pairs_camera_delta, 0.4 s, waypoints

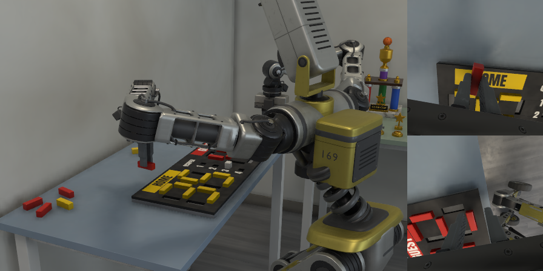R 238 -27 1683, 0 95 31, 91 13 -38, 33. L -166 74 1371, 0 95 31, 53 -26 81, 15. Base. Camera 592, 0 -95 -31

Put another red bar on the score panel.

R: position x=+21 y=-11 z=+17 rotation rx=+0.1 ry=+0.0 rz=+0.0 | L: position x=+110 y=-31 z=+89 rotation rx=+0.2 ry=-2.2 rz=-1.1 grip=-15 | base forward=+0 left=+0 turn_left=+0.0
